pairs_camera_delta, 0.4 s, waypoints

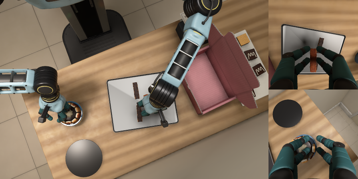R -290 93 957, -11 54 83, -97 -22 2, 16, tips 19 -16 131, 19 16 131, -19 17 131, -19 -17 131. L 60 70 972, -13 27 96, -94 27 -20, 15, tips 19 15 131, 19 -15 131, -19 -16 131, -19 17 132. Base. Camera 1060, 1 -13 -99

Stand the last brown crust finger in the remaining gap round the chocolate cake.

R: position x=+12 y=-13 z=-39 rotation rx=+2.2 ry=-2.4 rz=-8.6 grip=+1 thumb thumb_x=+0 thumb_y=+0 thumb_z=+0 index index_x=+0 index_y=+0 index_z=+0 middle middle_x=+0 middle_y=+0 middle_z=+0 ring ring_x=+0 ring_y=+0 ring_z=+0 | L: position x=-37 y=-25 z=-19 rotation rx=+14.1 ry=-10.6 rz=-9.3 grip=+1 thumb thumb_x=+0 thumb_y=+0 thumb_z=+0 index index_x=+0 index_y=+0 index_z=+0 middle middle_x=+0 middle_y=+2 middle_z=-1 ring ring_x=+0 ring_y=-3 ring_z=-1 | base forward=+0 left=+0 turn_left=+0.0
